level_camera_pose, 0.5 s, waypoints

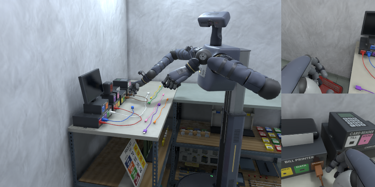R -69 575 1915, -38 87 -32, -66 -1 75, 19, tips 16 23 124, 15 71 126, 6 44 74, -10 40 66, -22 40 59. L 149 326 1199, -20 86 46, 91 0 41, 15, tips 17 -26 106, 17 -68 108, 7 -44 74, -10 -40 66, -21 -39 60. Base. Camera 636, 0 29 96, 100 0 0
R483644729462587468434499575019t500500500i500500500m500500500r500500500l500500500 L537582550480586546591500541015t500500500i500500500m500500500r500500500l500500500 B500500500

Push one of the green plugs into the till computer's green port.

R505643726477587456411499546019m500500499
